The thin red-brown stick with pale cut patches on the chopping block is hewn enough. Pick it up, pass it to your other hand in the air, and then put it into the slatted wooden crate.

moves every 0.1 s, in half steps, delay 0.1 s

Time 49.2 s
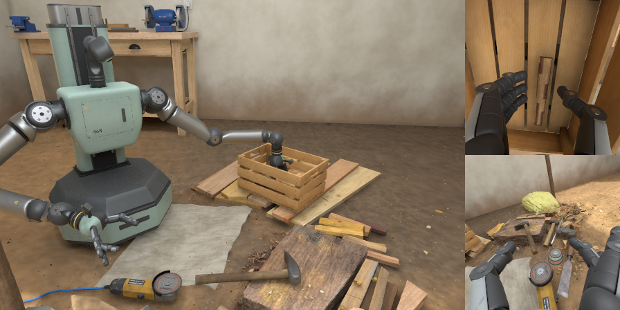C523 R414648451595518475472518406089t500446645i523603629m500552647r477596635e272617476 L564686630509600497434504425050t500534645i523467647m500467647r477467647e476627628

L501414506512492469500t500511500i500489500m500489500r500489500
L501426506512492467500t500512500i500488500m500488500r500488500
L501432506513492464500t500513500i500488500m500488500r500488500
L501434506513494464500t500511500i500490500m500490500r500490500
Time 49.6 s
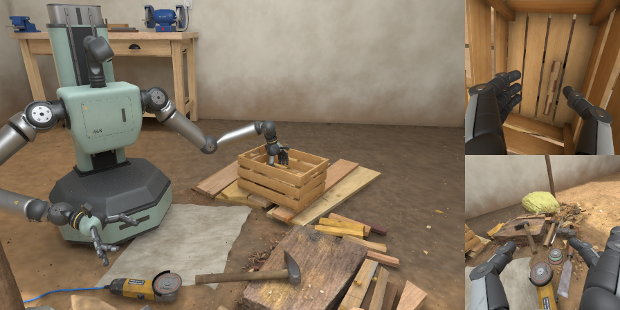C523 R414648451595518475472518406089t500446645i523603629m500552647r477596635e272617476 L565668632533594507442526423073t500545645i523455647m500455647r477455647e470635622

L501434506513494464500
L503434505511492465500
L504434507511492465500
L504436507512494467500e469488599
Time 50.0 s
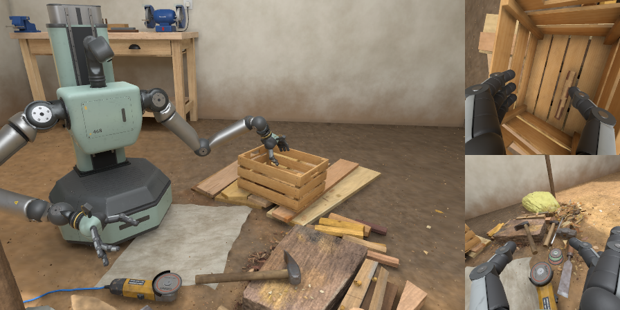C523 R414648451595518475472518406089t500446645i523603629m500552647r477596635e272617475 L566654634556581518457547423089t500554645i523447647m500447647r477447647e461642630

L501442506512494469500e475474605
L500450504509496473500
L501464502506496480500
L501474502503498486500
